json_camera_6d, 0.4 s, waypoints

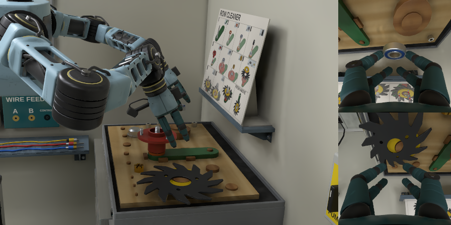R 21 61 1095, 39 85 35, -19 -30 93, 32, tips 19 -24 132, 19 24 131, -19 24 131, -19 -24 131. L 50 -37 1480, 56 78 28, -6 -30 95, 41, tips 18 29 131, 19 -29 131, -19 -12 127, -19 12 127. Base. Camera 563, 4 -95 -30
{"right": {"position": [0.021, 0.061, 1.095], "rotation": [-0.903, 0.428, -0.048, -0.193, -0.302, 0.934], "gripper": 0.032, "thumb": [0.019, -0.024, 0.132], "index": [0.019, 0.024, 0.131], "middle": [-0.019, 0.024, 0.131], "ring": [-0.019, -0.024, 0.131]}, "left": {"position": [0.050, -0.037, 1.480], "rotation": [-0.830, 0.544, 0.123, -0.057, -0.302, 0.952], "gripper": 0.041, "thumb": [0.018, 0.029, 0.131], "index": [0.019, -0.029, 0.131], "middle": [-0.019, -0.012, 0.127], "ring": [-0.019, 0.012, 0.127]}, "base": [0.000, 0.000, 0.000]}

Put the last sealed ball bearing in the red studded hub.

{"right": {"position": [0.022, 0.062, 1.094], "rotation": [-0.903, 0.428, -0.048, -0.193, -0.302, 0.934], "gripper": 0.032, "thumb": [0.019, -0.024, 0.132], "index": [0.019, 0.024, 0.131], "middle": [-0.019, 0.024, 0.131], "ring": [-0.019, -0.024, 0.131]}, "left": {"position": [-0.014, -0.014, 1.334], "rotation": [-0.832, 0.503, 0.234, 0.087, -0.298, 0.950], "gripper": 0.026, "thumb": [0.018, 0.016, 0.128], "index": [0.019, -0.010, 0.126], "middle": [-0.019, -0.011, 0.126], "ring": [-0.019, 0.011, 0.127]}, "base": [0.000, 0.000, 0.000]}
